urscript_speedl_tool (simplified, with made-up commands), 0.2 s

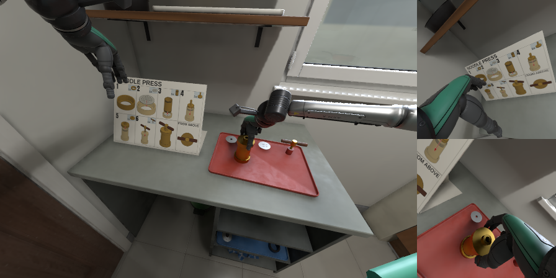R 162 345 426, -1 100 -1, 1 1 100, 66, tips 15 7 125, 24 87 126, 7 87 125, -10 40 66, -22 39 59. L -244 133 385, 0 100 0, 21 0 -98, 96, tips 15 12 123, 21 -106 124, 4 -106 125, -13 -107 122, -28 -104 102. Base. Camera 450, 2 63 78, 100 -3 0

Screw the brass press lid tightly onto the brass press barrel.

right: speedl(in_tool([0.002, 0.002, 0.016, -0.01, -0.01, 1.89]), a=5)
right: rq_move(130)
right: set_thumb([0.004, 0.095, -0.010])
right: set_index([-0.005, -0.064, -0.005])
right: set_middle([-0.006, -0.062, -0.009])
right: set_ring([0.000, 0.000, -0.014])
right: set_little([0.004, 0.000, -0.010])
left: speedl(in_tool([0.000, 0.000, 0.000, 0.00, 0.00, 0.00]), a=5)
left: rq_move(0)
left: set_thumb([0.000, 0.000, 0.000])
left: set_index([0.000, 0.000, 0.000])
left: set_middle([0.000, 0.000, 0.000])
left: set_ring([0.000, 0.000, 0.000])
left: set_little([0.000, 0.000, 0.000])
set_base([0.000, 0.000, 0.00])
